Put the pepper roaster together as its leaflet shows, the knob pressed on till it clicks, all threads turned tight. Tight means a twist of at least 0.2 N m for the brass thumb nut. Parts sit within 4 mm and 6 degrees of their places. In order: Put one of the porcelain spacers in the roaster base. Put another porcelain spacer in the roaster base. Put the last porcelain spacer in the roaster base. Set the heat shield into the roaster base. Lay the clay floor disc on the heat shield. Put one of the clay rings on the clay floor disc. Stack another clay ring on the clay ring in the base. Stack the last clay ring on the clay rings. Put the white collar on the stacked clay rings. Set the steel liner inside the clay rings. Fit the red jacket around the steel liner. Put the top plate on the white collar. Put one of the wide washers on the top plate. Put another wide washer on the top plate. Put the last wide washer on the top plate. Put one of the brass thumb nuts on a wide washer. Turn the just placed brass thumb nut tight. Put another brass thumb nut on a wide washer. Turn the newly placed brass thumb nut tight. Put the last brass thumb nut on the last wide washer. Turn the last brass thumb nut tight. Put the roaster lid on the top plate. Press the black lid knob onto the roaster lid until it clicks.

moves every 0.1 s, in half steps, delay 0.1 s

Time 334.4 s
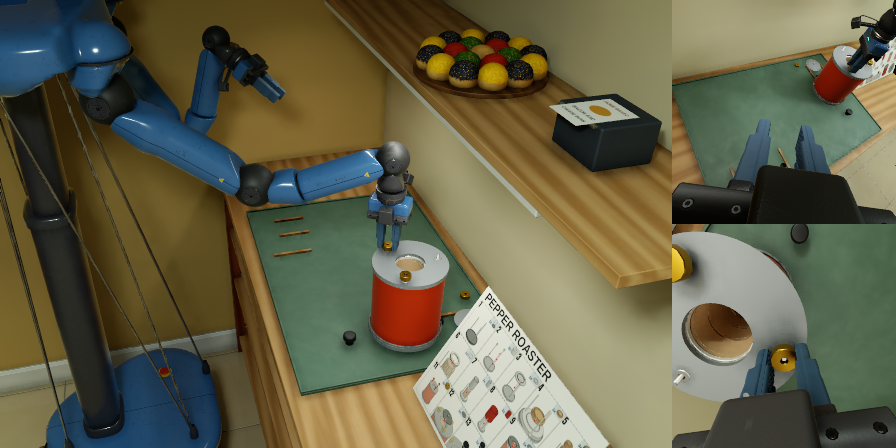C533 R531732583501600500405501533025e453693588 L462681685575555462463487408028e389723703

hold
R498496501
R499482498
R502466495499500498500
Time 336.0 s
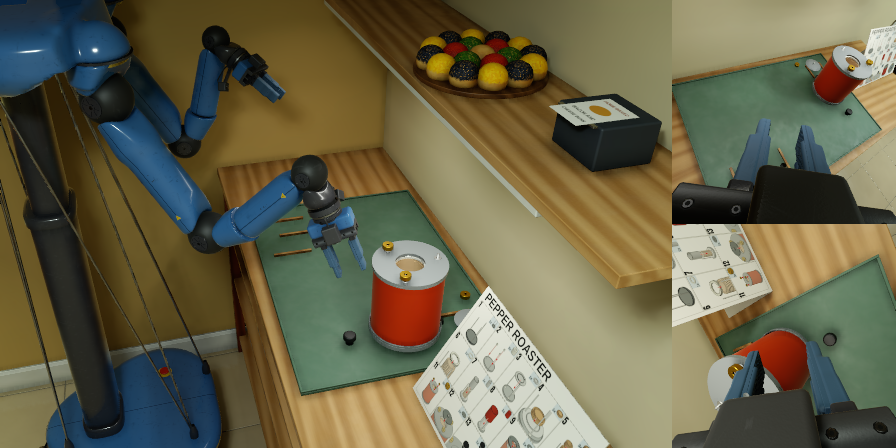C533 R507719541539590480408540499044e428717575 L462681685575555462463487408028e389723703

R479494478
R493498494
R501498502500500500500
hold
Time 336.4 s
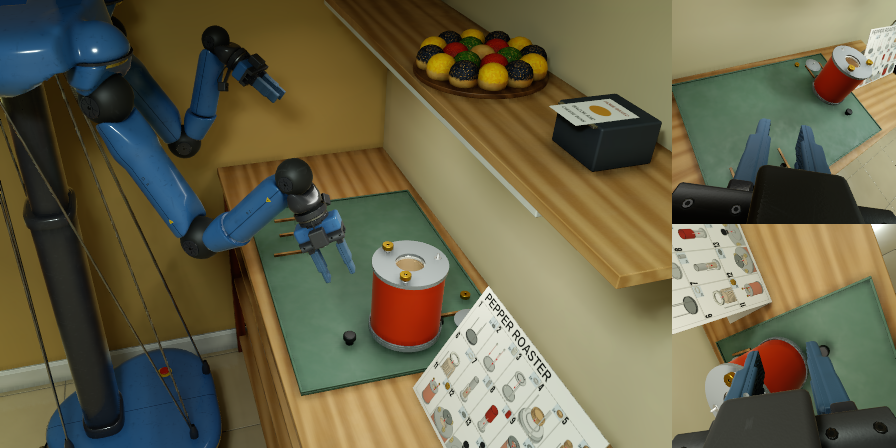C533 R503718537541589479409541496044e424719573 L462681685575555462463487408028e389723703

R500500500
hold
R499502498
R502504499
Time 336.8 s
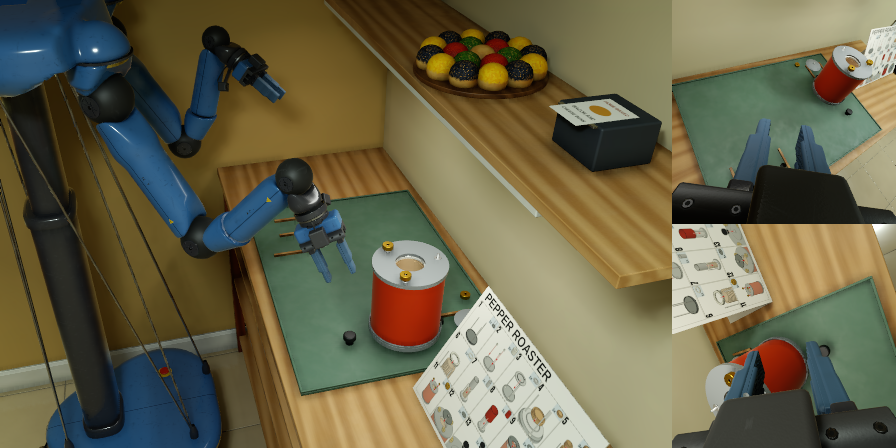C533 R503718537541589479409541496044e424719573 L462681685575555462463487408028e389723703

hold
R500500500
hold
hold
B500500502
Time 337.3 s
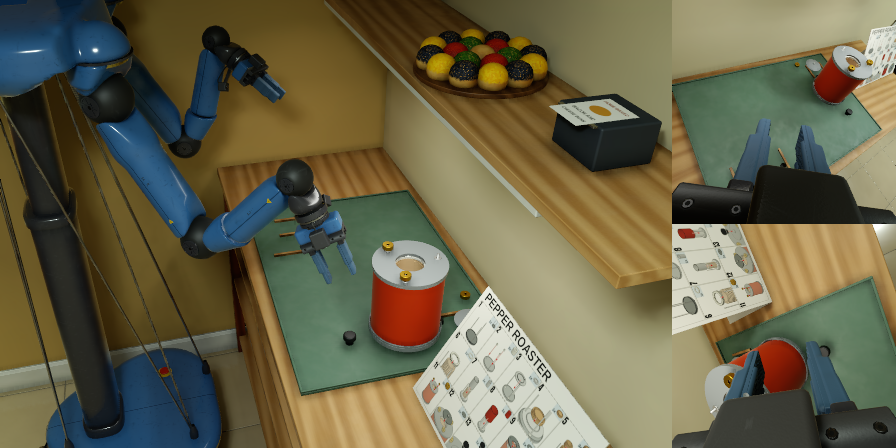C533 R503718537541589479409541496044e424719573 L462681685575555462463487408028e389723703

B500500509
B500500519
B501500530
B501499541
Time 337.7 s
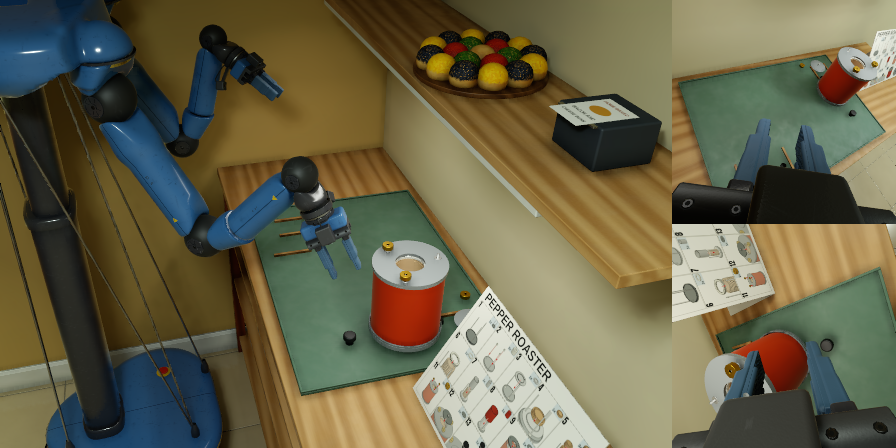C533 R507718543542589481409541492044e426719575 L460681690576555465467487407028e387723704

B501499551
B501499559
B501499565
B501499570
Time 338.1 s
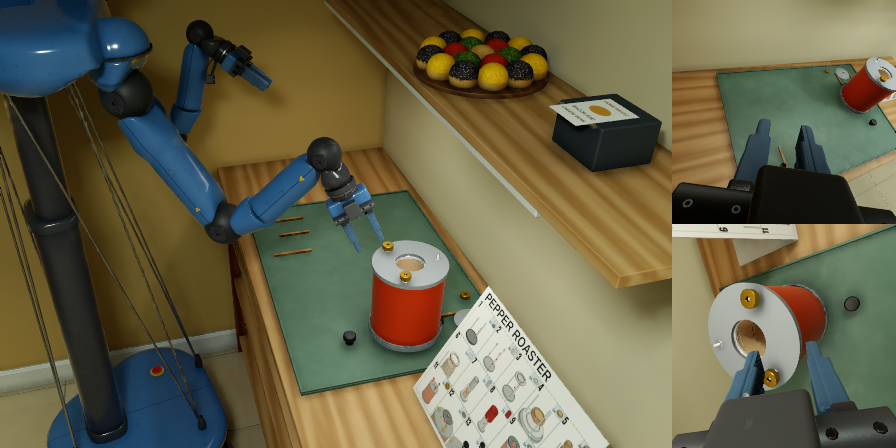C533 R521718571545589488412541477044e435719588 L450681708581555478482487402028e377723710

B501499575
B501499577
B501499576
B501499575
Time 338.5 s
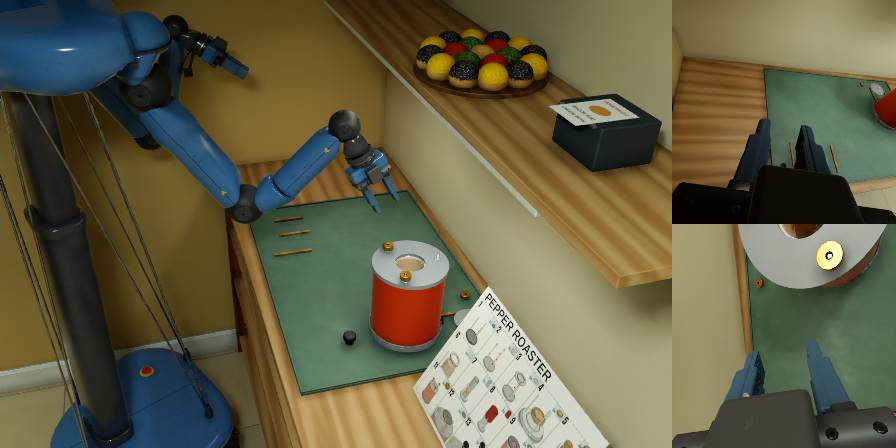C533 R533718614546589498419541458044e444719610 L432681731584555497505487401028e361723715

B501499572
B501500567
B501500560
B501499552
